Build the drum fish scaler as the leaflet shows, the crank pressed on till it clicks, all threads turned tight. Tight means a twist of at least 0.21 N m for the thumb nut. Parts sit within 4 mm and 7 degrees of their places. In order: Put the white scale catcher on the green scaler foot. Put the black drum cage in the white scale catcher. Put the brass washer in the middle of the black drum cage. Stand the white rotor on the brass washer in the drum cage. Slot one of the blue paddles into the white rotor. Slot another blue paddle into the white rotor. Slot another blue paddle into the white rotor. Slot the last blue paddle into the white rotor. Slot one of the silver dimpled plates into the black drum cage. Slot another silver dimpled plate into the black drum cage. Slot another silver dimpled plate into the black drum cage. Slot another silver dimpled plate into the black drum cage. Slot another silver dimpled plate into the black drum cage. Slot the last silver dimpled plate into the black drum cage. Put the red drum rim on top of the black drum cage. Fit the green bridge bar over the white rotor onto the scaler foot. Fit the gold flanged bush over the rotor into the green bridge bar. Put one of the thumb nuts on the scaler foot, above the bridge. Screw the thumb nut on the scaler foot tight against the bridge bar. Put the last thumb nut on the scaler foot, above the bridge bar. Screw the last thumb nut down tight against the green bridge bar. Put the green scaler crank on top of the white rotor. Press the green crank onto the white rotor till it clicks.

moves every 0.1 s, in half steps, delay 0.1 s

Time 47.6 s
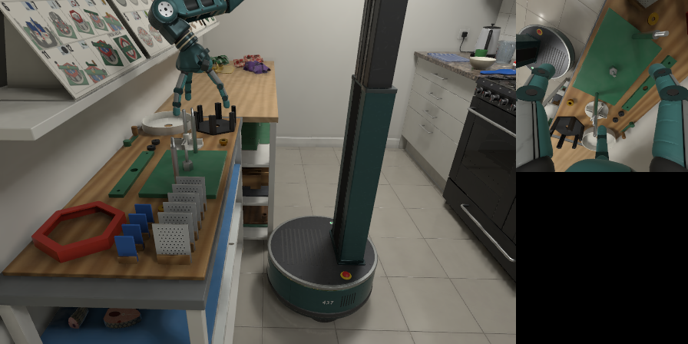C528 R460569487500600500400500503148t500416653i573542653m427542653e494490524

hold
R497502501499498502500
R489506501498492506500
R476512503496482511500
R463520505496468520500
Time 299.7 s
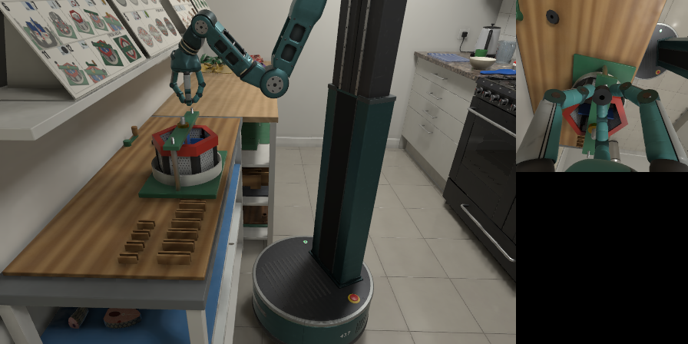C528 R448576520499600501594501466025t500479652i519511652m483510652e516560518

R502502498500500498500i482488490m518488490
Ri482488490m518488490
Ri482488490m518488490
Ri482488490m518488489
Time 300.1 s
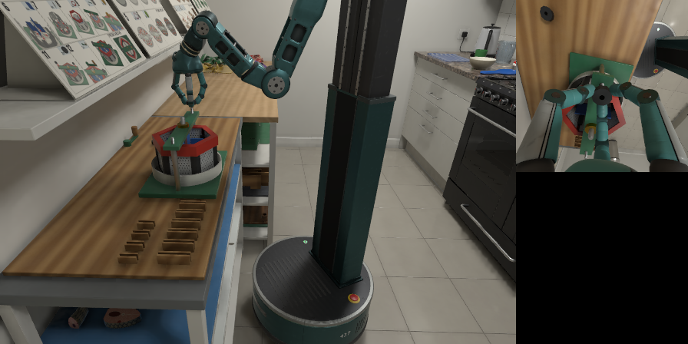C528 R449576519500600501594500466025t500479652i519511652m483510652e517560517

R500502500502500502500i482488490m518487489
R500506500i482488490m518487489
R502508500500500502500i482488490m518487489
R500510500i482488490m518487489
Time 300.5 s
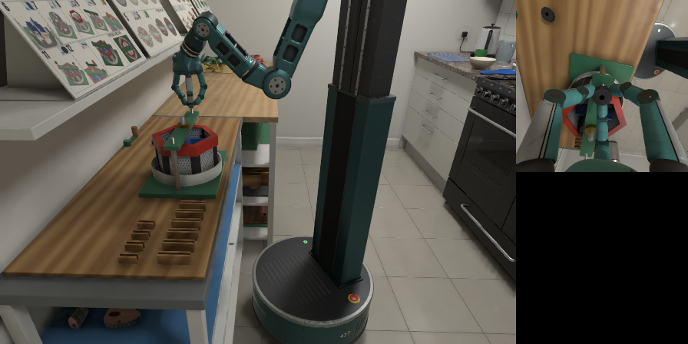C528 R449577519499600501594501466025t500479652i519511652m483510652e517560517

R500508500i482487490m518487490
R500510500i483487490m518487490
R500512500i483487490m518487490
R500514500i483487490m518487489
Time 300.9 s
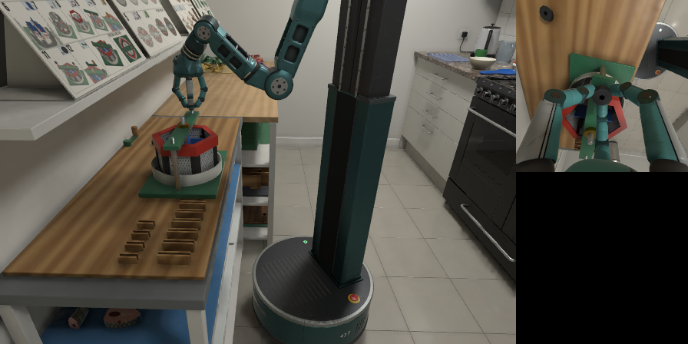C528 R449579519499600501594501466025t500479652i519511652m483510652e519561518

R500514500i483487490m518487489
R500510500i483487490m518487489
Ri483487490m518487489
Ri483487490m517487489
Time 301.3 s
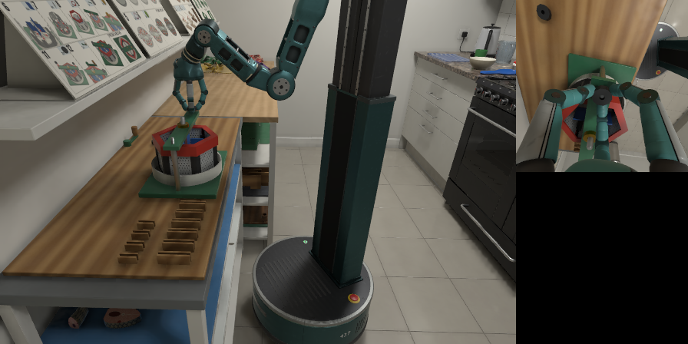C528 R449582519499600501594501466025t500479652i519511652m483510652e520561518

Ri483487490m517487489
Ri483487490m517487489
R500502500500508500500i483487490m517487490
R498502500500524500500i483487490m517487490
R498502500500534500500i483487490m517487490
R498502500500538500500i483487490m517487490
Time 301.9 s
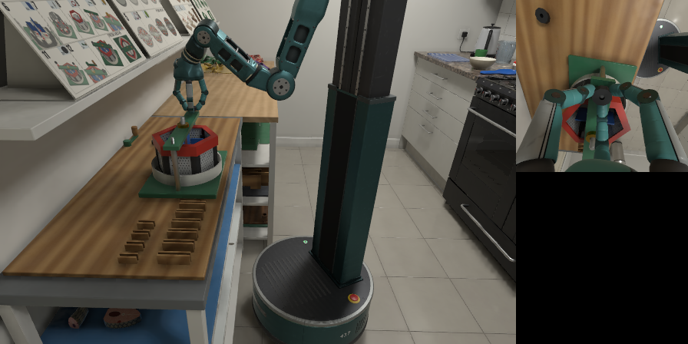C528 R449582519499600501591501459025t500479652i519511652m483510652e520561517

R498502500500538500500i483487490m517487489
R498502500500538500500i483487490m517487490
R500502500500538500500i483487490m517487490
R500502500502538500500i483487490m517487490
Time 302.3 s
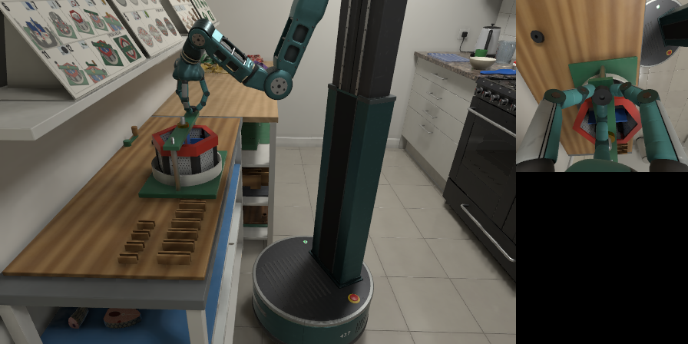C528 R449582519499600501577502436025t500479652i519511652m483510652e518560516

R498502500500538498500i483487490m517486489
R500502500500538498500i483487490m517486489
R500502500500538500500i483486490m517486490
R500502500500538500500i483486490m517486489
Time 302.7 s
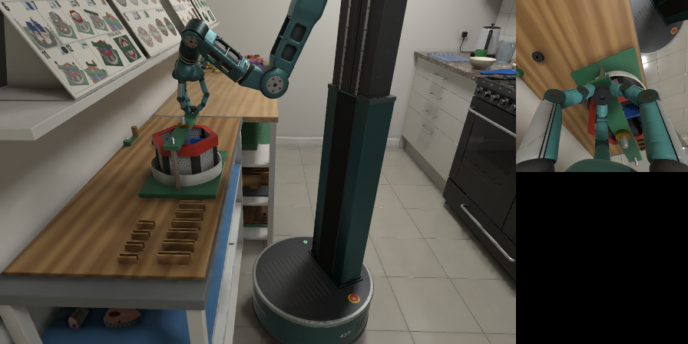C528 R449582519500600501556501417024t500479652i519511652m483510652e514559514

R500502500500530500500i484486490m517486489
Ri484486490m517486489
Ri484486490m517486490
R500502500500500498500i484486490m517486490
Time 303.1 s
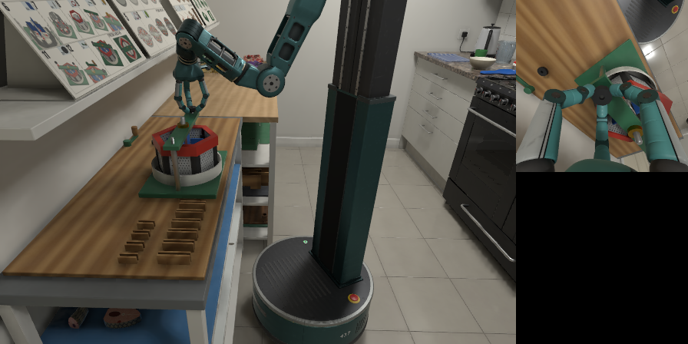C528 R449582519499600502538502407024t500479652i519511651m483510652e512558513

Ri484486490m517486489
Ri484486490m517486489
Rt500509497i492493496m509493496
Rt500499500i499500500m500500501
Ri501500500m499500500
Rt500499500i501501500m499501500
Rt500498499i501501499m499501499
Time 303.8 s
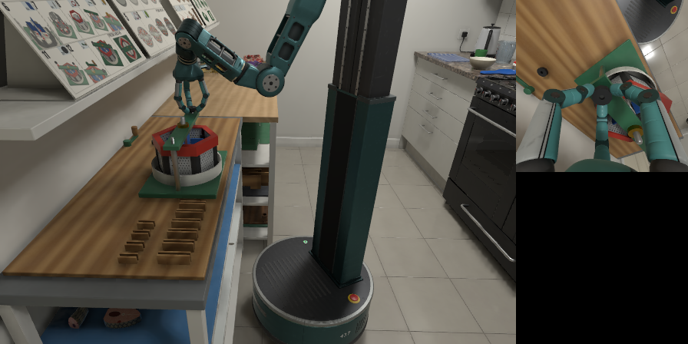C528 R449581519500600502538502407028t500477652i520511652m482510653e511558513

Rt500498500i502501500m498501500
R500500500500494500500t500491500i508505501m490506500
R500500500500482500500t500486500i512507501m486508500
R502500500500474500500t500483500i516509501m484509500
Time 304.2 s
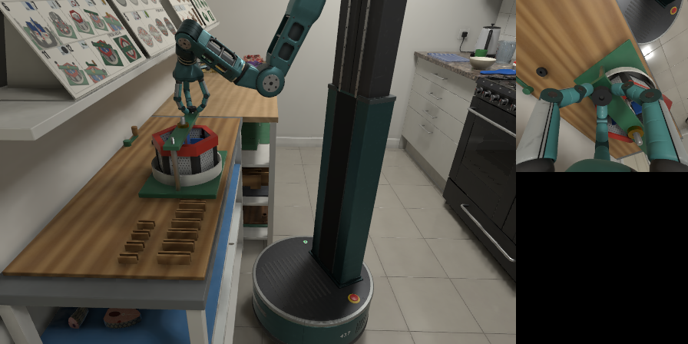C528 R449582519500600502541501409039t500471652i525514652m477514653e512558513

R504500500500472500500t500483500i517510500m484509500
R506500498498472500500t500483500i517510500m484509500
R508500496498472500500t500482500i517510500m484510500
R512502494500472500500t500482500i516510500m483510500
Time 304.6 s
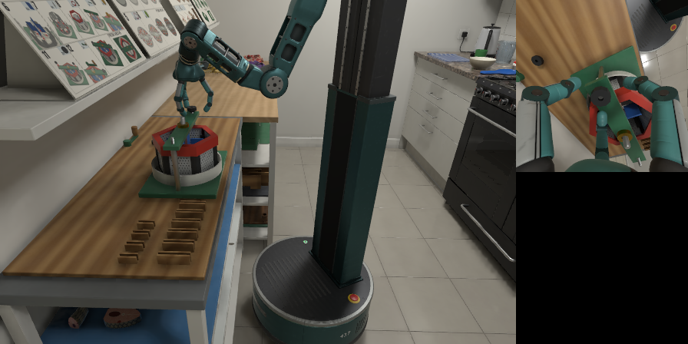C528 R450582519500600501557501418078t500453652i542524653m460523653e515559514

R514502494500474500500t500482500i516509500m483510500
R514500492498472500500t500483500i516509499m484509499
R516500492498472500500t500485500i516509499m484509499
R518500492500472500500t500489501m488507500
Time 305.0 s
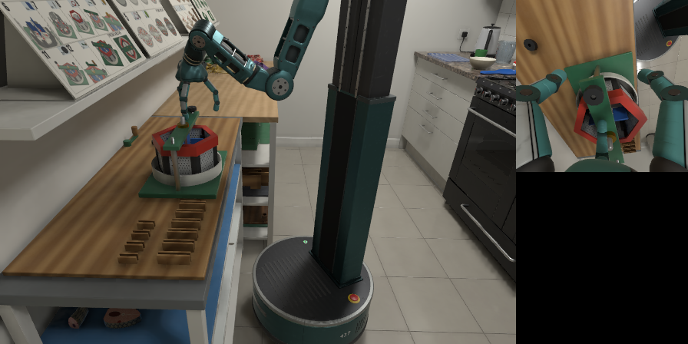C528 R453582517500600501573500431124t500430653i562536653m439535653e519561515

R520502492500474500500t500493501
R520500492500474500500t500493499i502501500
R522502490498472500500t500497499
R524502490498478500500
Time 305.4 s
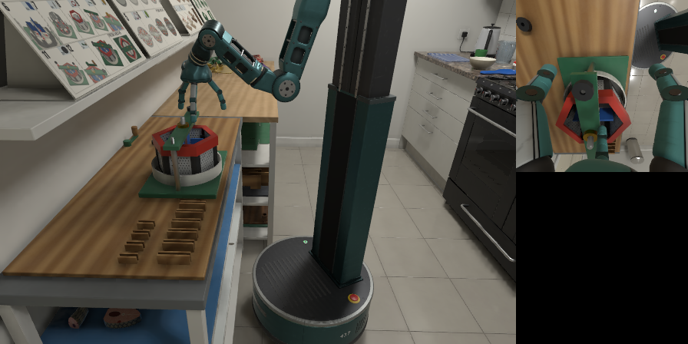C528 R457582516500600501585500448148t500417653i573542652m427542653e524563516

R524500490500490500500
R520500490
hold
hold
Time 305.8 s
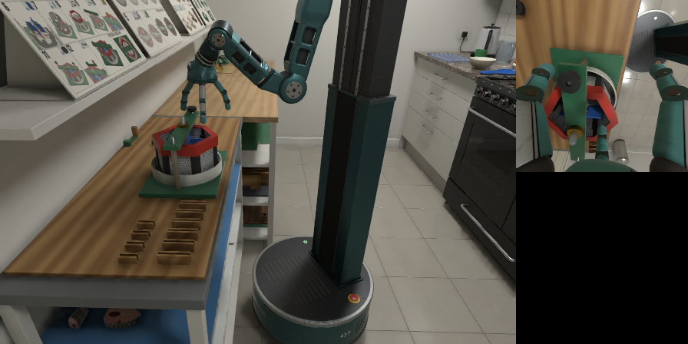C528 R462582513500600501590500457148t500416652i573542652m427542653e530564517

hold
R520498506
R538498510498500500500
R542498507
